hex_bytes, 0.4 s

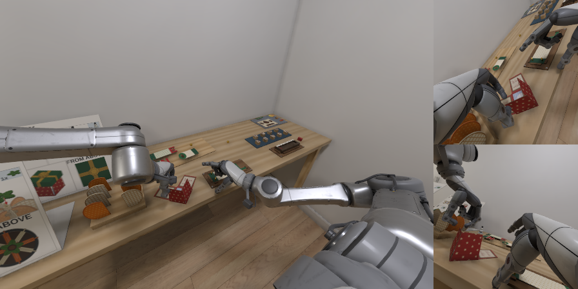R -25 443 411, -72 65 26, -40 -69 60, 74, tips 9 -10 133, 16 112 134, 7 47 80, -11 44 71. L -174 433 351, -1 100 0, -3 0 -100, 9, tips 17 -33 122, 18 -69 124, 7 -47 75, -11 -44 68. Base. Camera 513, 0 56 83, 100 0 0

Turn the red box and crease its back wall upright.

7FB7FF8008008008004A18008008008008008008008008008008008008AA7E17E58137E7220E7E80080080080080080080180281C8007FF80C800800800
